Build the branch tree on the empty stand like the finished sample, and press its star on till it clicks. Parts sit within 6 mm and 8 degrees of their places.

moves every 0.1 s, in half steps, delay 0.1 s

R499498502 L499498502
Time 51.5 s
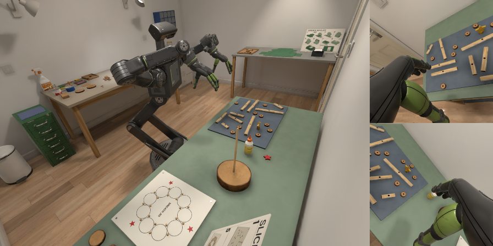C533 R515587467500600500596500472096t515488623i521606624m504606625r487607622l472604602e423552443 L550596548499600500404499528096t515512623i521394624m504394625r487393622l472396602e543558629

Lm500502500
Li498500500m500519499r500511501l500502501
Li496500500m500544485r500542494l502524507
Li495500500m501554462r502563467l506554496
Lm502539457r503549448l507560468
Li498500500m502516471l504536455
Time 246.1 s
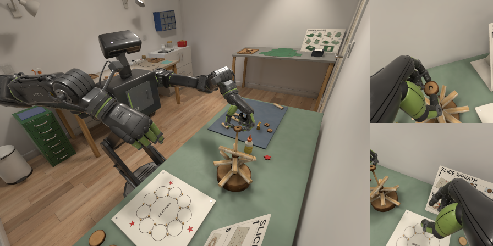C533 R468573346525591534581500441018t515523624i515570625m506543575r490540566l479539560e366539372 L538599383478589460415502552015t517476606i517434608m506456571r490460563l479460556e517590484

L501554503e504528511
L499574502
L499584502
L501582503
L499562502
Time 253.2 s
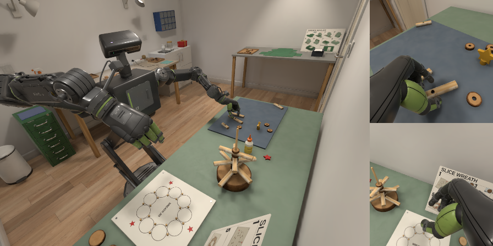C533 R468573346525591534581500441018t515523624i515570625m506543575r490540566l479539560e366539372 L565654499524590465415502447019t515477625i515430625m506456574r490460566l479461559e505602573

hold
L499508506
L501518512
L501524512
L500524509
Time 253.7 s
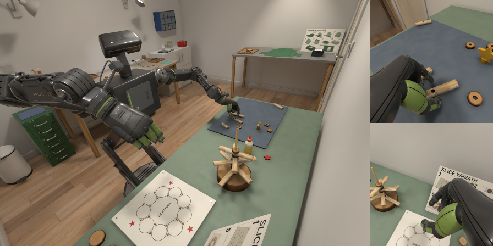C533 R468573346525591534581500441018t515523624i515570625m506543575r490540566l479539560e366539372 L566656499524590465415502448019t515477625i515430625m506456574r490460566l479461559e505602574

L500520504
L499516502
L497510501
hold
hold
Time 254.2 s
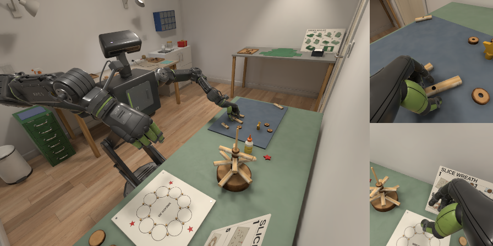C533 R468573346525591534581500441018t515523624i515570625m506543575r490540566l479539560e366539372 L566660501524590465415502447018t515477624i515430625m506456574r490460566l479461559e504603574

L500502500
Lt499495500i500505500
hold
Lt499494500i500506500
Lt499494500i500506500
Li500506500
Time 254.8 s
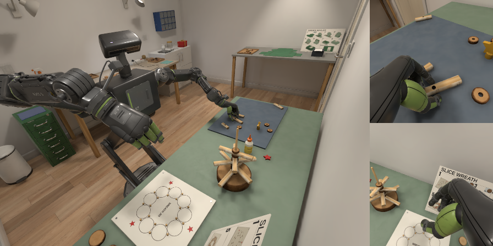C533 R468573346525591534581500441018t515523624i515570625m506543575r490540566l479539560e366539372 L566660501524590465415502448012t516473625i515435626m506456574r490460566l479461559e504603574

Lt499494500i501506500
Lt499498499i500502499
Lt499493498i501505498m500500499r500500499l500500499
Lt499490497i501508497m500500497r500500497l500500497
Li501507498
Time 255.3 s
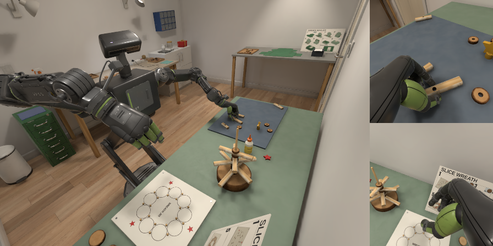C533 R468573346525591534581500441018t515523624i515570625m506543575r490540566l479539560e366539372 L566660501524590465415502448008t516471625i516440625m506456573r490460566l479461559e504603574

Lm500500497r500500497l501499497
Lm500500497r500500497
Lm500500497r500500497l501499498
L500498500m500500497r500500497l500500498
L500486500
L500468496t500493498i501506498m500500497r500499498l500499498
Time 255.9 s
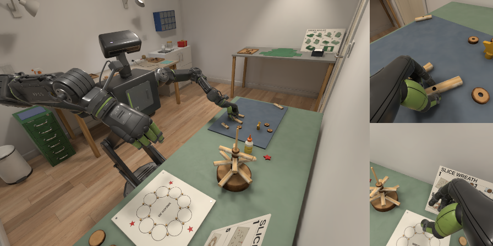C533 R468573346525591534581500441018t515523624i515570625m506543575r490540566l479539560e366539372 L566660501524590465415502447007t516470625i516440625m506456568r490460560l479460554e504603574

L496448480500508500500t501495499i501504499m500500498l500499499
L492436462500516500500m500501500r500499500l500500501
L488432440501524498500m500500502
L485436419501530498500i500505499r500499501
L483436404500536500500e532512454
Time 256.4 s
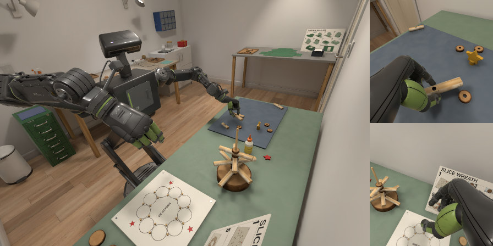C533 R468573346525591534581500441018t515523624i515570625m506543575r490540566l479539560e366539372 L564648493521590463410503457007t515470625i516439626m507456567r490459559l478459554e506602572

L483432400500538500500e536508446
L482430399500538500500
L480430398500538500500
L481430396498540499500
L482430397498540499500
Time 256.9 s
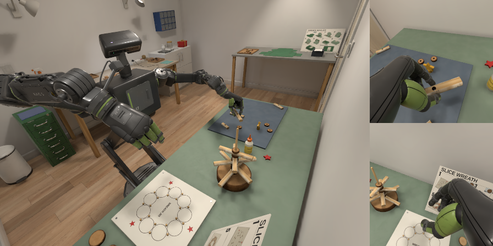C533 R468573346525591534581500441018t515523624i515570625m506543575r490540566l479539560e366539372 L559630465506591459401502490007t516470625i515439626m507456568r490458560l478459554e516605556

L482430399498538499500
L482428399498538499500
L482430399500540500500e524470412
L482430397500540500500
L482430397499538497500
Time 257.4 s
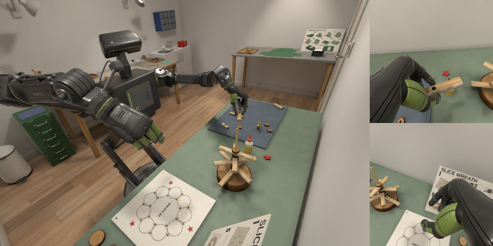C533 R468573346525591534581500441018t515523624i515570625m506543575r490540566l479539560e366539372 L554612437490591459404502527007t516470625i515439626m507456568r490458560l478459554e524602533

L482430399498538499500
L482430399498538499500t502494499i501506498
L482430399498538499500i501507498
L482432402498536499500t501493498m500500499
L485440405498534499500t501492498i501507498m500500498r499500499l500500499
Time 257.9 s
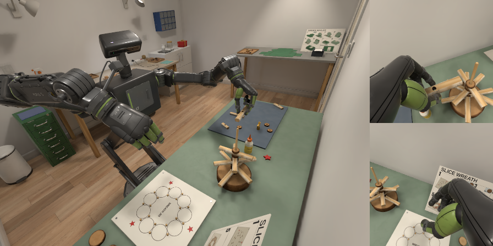C533 R468573346525591534581500441018t515523624i515570625m506543575r490540566l479539560e366539372 L549594409476591465420502559007t517470625i515439626m507456568r490458560l478459554e524590505

L486466417499532497500r499500498
L488492431499528497500t500492498m500500498l500500498
L493510452498520499500r500499499
L497518471498514499500
L498512490t500494498
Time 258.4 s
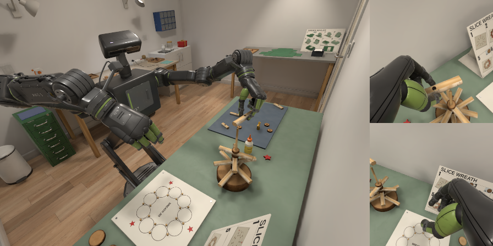C533 R468573346525591534581500441018t515523624i515570625m506543575r490540566l479539560e366539372 L545587388468591473439502579007t517469625i515439626m507456565r490458558l478459552e514578481

L500504500t500495499i500505499m500500501r500500501l501500501
Lm500500502r500501502l501500502
hold
Li501505498m500500502
hold
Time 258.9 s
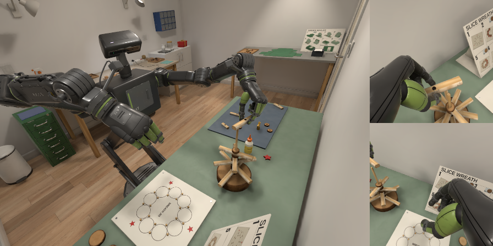C533 R468573346525591534581500441018t515523624i515570625m506543575r490540566l479539560e366538372 L545589386467591473442503581007t516470625i515439626m507456566r490458559l479459554e513578479

L499498506
L501498507
hold
hold
L498496504
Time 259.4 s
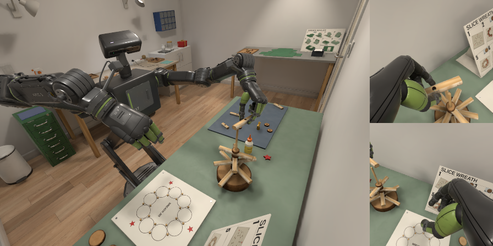C533 R468573346525591534581500441018t515523624i515570625m506543575r490540566l479539560e366539372 L546589387467591473441503581007t516470625i516439625m507456568r490458560l479459554e514578480

hold
L493498501
L485502499502502501500
L477504497504502502500
L473504495503502504500
L474506494
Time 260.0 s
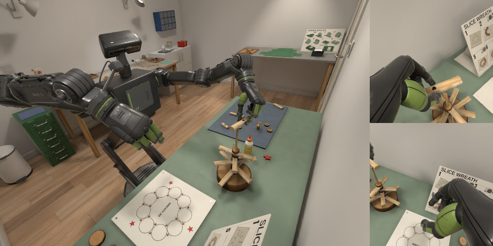C533 R468573346525591534581500441018t515523624i515570625m506543575r490540566l479539560e366539372 L543590386467591475442501581007t516470625i516439625m507456568r490458560l479459554e513579479

L478508495502502501500
L487510498
L493512501
L496512503
L500510504
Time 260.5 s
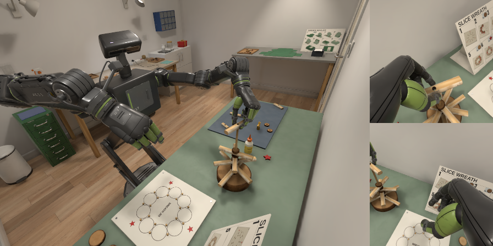C533 R468573346525591534581500441018t515523624i515570625m506543575r490540566l479539560e366539372 L538593384465591476443500582007t516470625i516439625m507456568r490458560l479459554e513581479

hold
hold
L498498504
hold
hold
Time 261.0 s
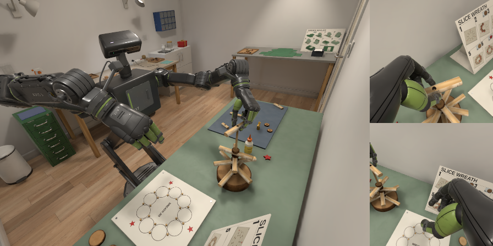C533 R468573346525591534581500441018t515523624i515570625m506543575r490540566l479539560e366539372 L538594384465591476443500582007t516470625i516439625m507456568r490458560l479459554e514583479

L501512503
L501530503
L500556504e509536513
L498572504e511542514
L499582502499500502500
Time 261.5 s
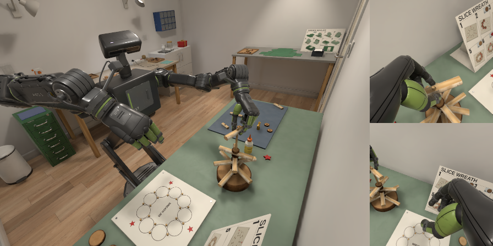C533 R468573346525591534581500441018t515523624i515570625m506543575r490540566l479539560e366539372 L538601384465591476443500582007t516470625i516439625m507456568r490458560l479459554e515587481

L499578502
L499562502
L498540504
L498518504
hold
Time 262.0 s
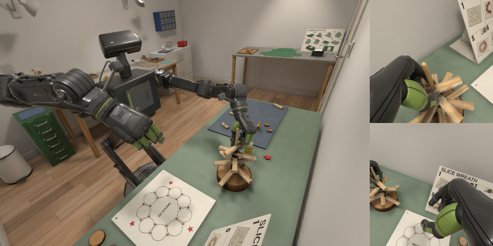C533 R468573346525591534581500441018t515523624i515570625m506543575r490540566l479539560e366539372 L538619384465591476443500582007t516470625i516439625m507456568r490458560l479459554e516598484

hold
L499500502
Lt501496499i500504499
Lt500499500i500501500
Lt500501500i500499500
Lt500503500i500497500
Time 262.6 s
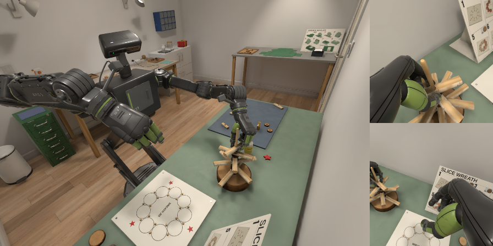C533 R468573346525591534581500441018t515523624i515570625m506543575r490540566l479539560e366539372 L538620384465591476443500582008t516470625i515438625m507456568r490458560l479459554e516599484

Lt500505500i500495500
Lt500507500i500492500m500500502r500500502l500500502
Lt499504500m500501504r500501504
Lr500501505
Lm499500504r500501503l500500502
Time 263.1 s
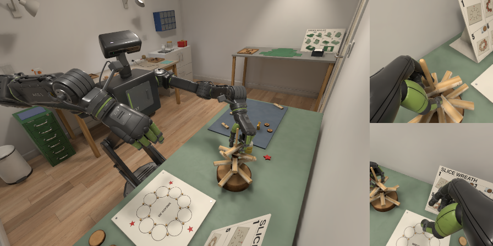C533 R468573346525591534581500441018t515523624i515570625m506543575r490540566l479539560e366539372 L538620384465591476443499582019t516477625i516430625m507456571r490459563l478459556e516599484

Lr500500502
Ll500500502
Lm500500501r500500501
L500496504l500501501
L505488507
L511478510
L515464514l501500501
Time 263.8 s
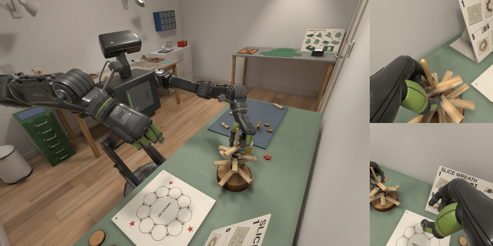C533 R468573346525591534581500441018t515523624i515570625m506543575r490540566l479539560e366539372 L539620384465591476443499582019t515477625i516429625m506457574r490460566l478460559e516598484

L520458519
L519460516l501500501
L512472513
L504484506
hold
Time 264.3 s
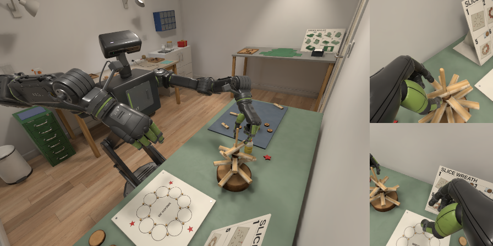C533 R468573346525591534581500441018t515523624i515570625m506543575r490540566l479539560e366539372 L543611387465590476443499582019t515477625i516429625m506457574r490460566l479460560e517593484

hold
hold
L500498504t500503500i499495501
Lt500514501i499484502
Lt499526500i499473500
Lt500528498i500473497
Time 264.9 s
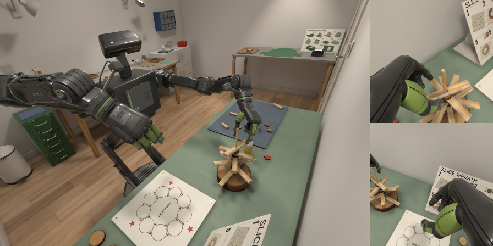C533 R468573346525591534581500441018t515523624i515570625m506543575r490540566l479539560e366539372 L543610388465590476443499582034t515486626i515417627m506456574r490460566l479460560e517593484

Lt500521497i501483496
hold
hold
Li500499500
hold
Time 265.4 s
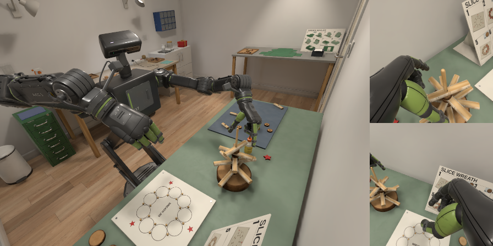C533 R468573346525591534581500441018t515523624i515570625m506543575r490540566l479539560e366539372 L543611388465590476443499582072t515512623i515394623m506456574r490460566l479460560e517593484

Lt500495501i500504501
L500498513500498500500t500484501i499512502
L503500529500494500500t500485499i499514501
L511512555500490500500t500488495i500513494
L519524581500484500500t500490489i500512488
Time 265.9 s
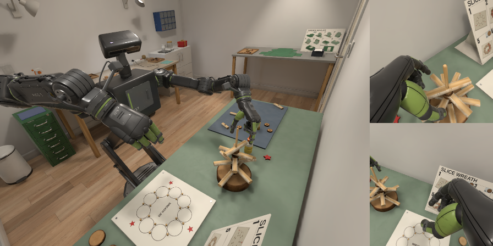C533 R468573346525591534581500441018t515523624i515570625m506543575r490540566l479539560e366539372 L544611391466591475441499580049t515497623i515408625m506456574r490460566l479460560e518594487

L523538601499480502500t501489485i501512484e527544606
L524546608497478501500t501489488i501510489
L522550612499478502500t500496497i501503499
L522550612499478502500t500501499i500498499
L523550610499478502500t500497498i500498500
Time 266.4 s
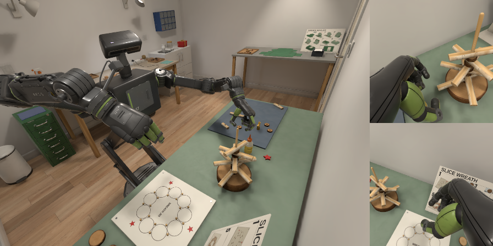C533 R468573346525591534581500441018t515523624i515570625m506543575r490540566l479539560e366539372 L550623418471590468426500567028t516483609i516423610m506456574r490460566l479460560e524606515

L523550610499476502500t501489495i501508496m500500498r500500498l500500498
L523548610499476502500t500500499i500500499m500500499r500500499l500501500
L522550612499478502500t500501500i500502499m500500501r500500501
L522550612499478502500r500500501l500500501e467494606
L523550610499478502500
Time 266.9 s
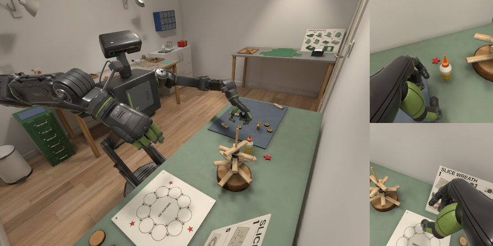C533 R468573346525591534581500441018t515523624i515570625m506543575r490540566l479539560e366539372 L557637448478590461413500549024t516480606i516425608m506457574r490460566l479461559e518613545

L522548607499478502500
L521548605500478500500
L521550587500480500500
L519554564498486499500
L515550537500492500500
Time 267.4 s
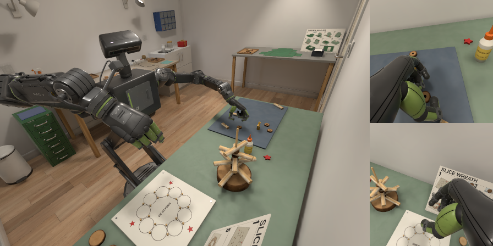C533 R468573346525591534581500441018t515523624i515570625m506543575r490540566l479539560e366539372 L563650474486589457405500531023t516480606i516426608m506456574r490460566l479461560e508608568

L511540514
L506524501
L501510498500500500500
hold
hold
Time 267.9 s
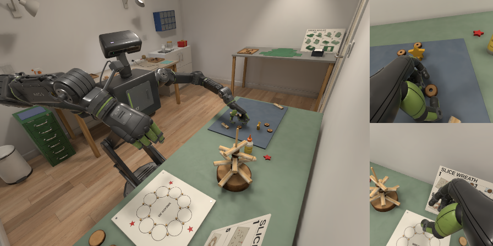C533 R468573346525591534581500441018t515523624i515570625m506543575r490540566l479539560e366539372 L566658477487589457404500529023t516480606i516426608m506456574r490460566l479461560e506609569

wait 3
L496496498
hold
hold
L500498500
hold
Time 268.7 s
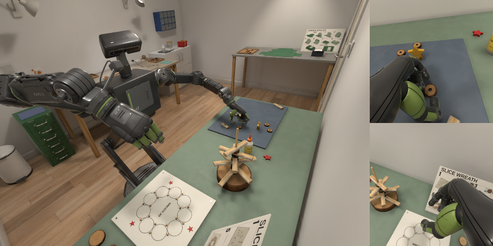C533 R468573346525591534581500441018t515523624i515570625m506543575r490540566l479539560e366539372 L565658477487589457404500529023t516480606i516426608m506456574r490460566l479461560e506609569

L500502500
L504510502
L507520504
L507526504
L505526503
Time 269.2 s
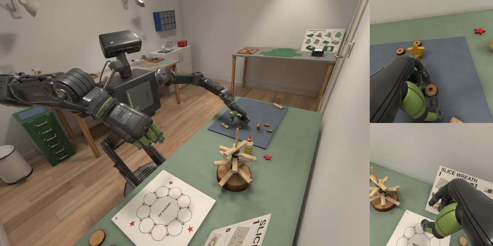C533 R468573346525591534581500441018t515523624i515570625m506543575r490540566l479539560e366539372 L567661477487589457404500529023t516480606i516426608m506456574r490460566l479461560e507610568

L502520501
L500514500
hold
hold
hold
Lt501495500i501505500
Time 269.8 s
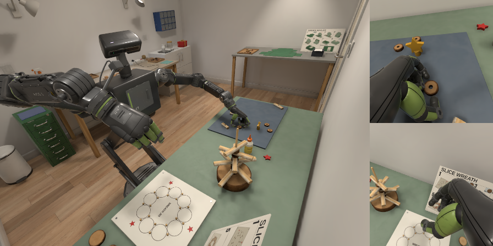C533 R468573346525591534581500441018t515523624i515570625m506543575r490540566l479539560e366539372 L567665477487589456404500529023t517480606i516426607m506456574r490460566l479461560e507612567

hold
Li500505500
Li500505500
Lt499498500i500505500
Lt499501500i500500501
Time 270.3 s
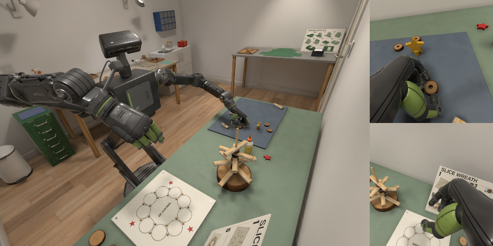C533 R468573346525591534581500441018t515523624i515570625m506543575r490540566l479539560e366539372 L567665477487589456404500529015t518475606i517433608m506456574r490460566l479461560e507612567

Li500500499m500500499r500500499l500500499
Lm500500497r500500498l500500498
Lt499499500i500502499r500500497
Li500502500m500500498l501500498
hold
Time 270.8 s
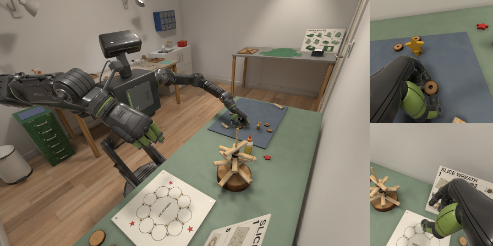C533 R468573346525591534581500441018t515523624i515570625m506543575r490540566l479539560e366539372 L567665477487589457404500529016t517476606i517434607m506456572r490460563l478461558e507612567

Lt500499500m500500499r500499499
hold
L500496500
L500484500
L496464494
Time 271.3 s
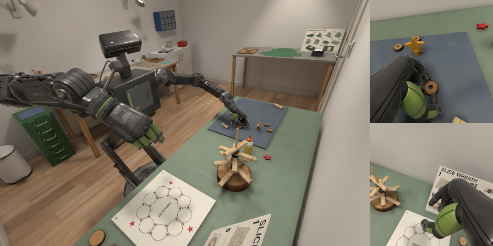C533 R468573346525591534581500441018t515523624i515570625m506543575r490540566l479539560e366539372 L567665477487589457404500529015t518475606i517434608m506456571r490459562l479461557e507612567

L491442478
L485430459
L478430437
L473430419
L472430410e535512430
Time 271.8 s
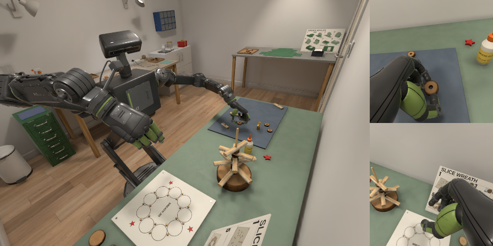C533 R468573346525591534581500441018t515523624i515570625m506543575r490540566l479539560e366539372 L564650466487589457404500529015t518475606i517433608m506456571r490459562l479461557e510612563

L471428407e537506422
L468428408e535502417
L466428407e533498409
L468428408e530490401
L471428407e526482399
